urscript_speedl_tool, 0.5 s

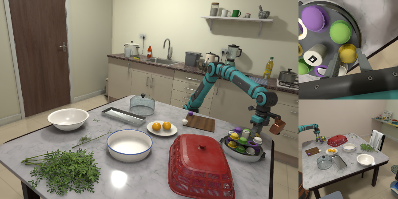R 679 539 1021, 0 100 0, 87 0 49, 39. Base. Camera 654, 3 34 94, 100 -9 0

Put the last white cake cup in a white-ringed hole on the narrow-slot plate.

speedl(in_tool([0.005, -0.001, -0.059, 0.00, 0.00, 0.00]), a=5)
rq_move(130)
set_base([0.000, 0.000, 0.000])
